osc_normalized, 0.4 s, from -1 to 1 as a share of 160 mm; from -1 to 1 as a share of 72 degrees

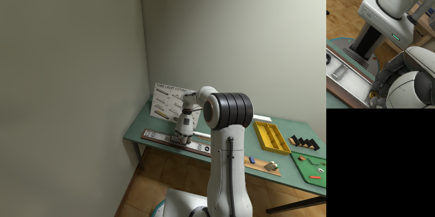R 493 110 65, 0 0 -100, -100 0 0, 14, tips 21 49 176, 34 85 178, 9 84 178, -14 59 85, -31 58 76. Base. Camera 24 174 752, 73 15 -67, 20 -98 0

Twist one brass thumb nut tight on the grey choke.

[0.019, 0.005, 0.000, 0.000, 0.001, 0.090, 0.90, -0.001, 0.022, -0.003, 0.001, -0.034, 0.000, 0.000, -0.032, 0.000, 0.001, 0.001, 0.038, 0.011, -0.020, 0.045, 0.000, 0.000, 0.000]
